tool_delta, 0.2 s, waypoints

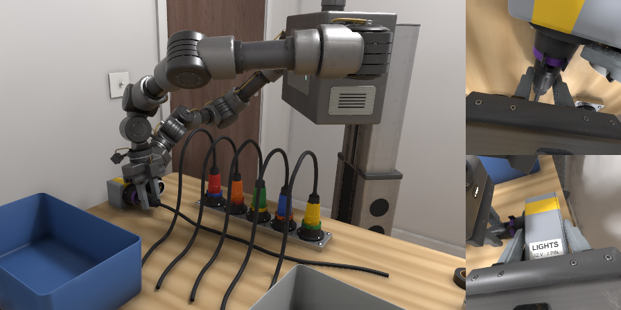R -287 432 1005, -46 55 -70, -83 2 56, 66. L -218 460 916, 18 98 -12, 57 0 82, 32. Base. Camera 496, 1 33 95, 100 -2 0

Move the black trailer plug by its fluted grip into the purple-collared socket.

R499481505507500498490 L513501499500510502468 B500500500
